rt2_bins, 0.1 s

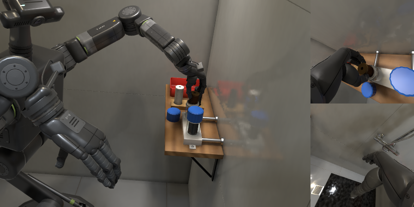R 401 -340 275, 0 0 -100, 100 0 0, 96, tips 15 -12 123, 21 106 124, 4 106 125, -13 107 122, -28 104 102. L 586 278 143, 0 0 -100, -66 -75 0, 30, tips 16 -25 124, 24 -70 125, 5 -70 125, -10 -40 60, -21 -40 55. Base. Camera 592 -729 688, -14 85 -52, 98 19 6

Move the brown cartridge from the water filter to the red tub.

0 128 128 128 128 128 128 0 128 128 128 128 128 128 128 128 128 128 128 128 128 128 128 128 129 143 128 128 128 216 128 130 129 128 127 128 128 127 129 128 128 127 128 128 128 128 128 128
